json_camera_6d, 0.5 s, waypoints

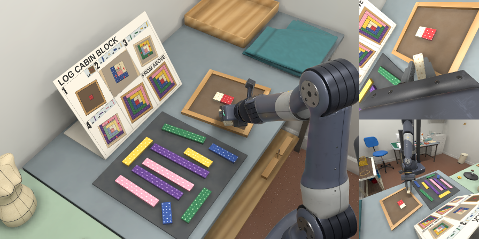R 155 -19 1368, -30 4 95, 95 -8 30, 26. Base. Camera 1083, -2 -66 -75
{"arm": {"position": [0.155, -0.019, 1.368], "rotation": [-0.086, -0.996, 0.018, 0.950, -0.077, 0.302], "gripper": 0.026}, "base": [0.000, 0.000, 0.000]}

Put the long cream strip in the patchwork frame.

{"arm": {"position": [0.167, -0.093, 1.436], "rotation": [-0.487, -0.865, -0.123, 0.712, -0.474, 0.518], "gripper": 0.000}, "base": [0.000, 0.000, 0.000]}
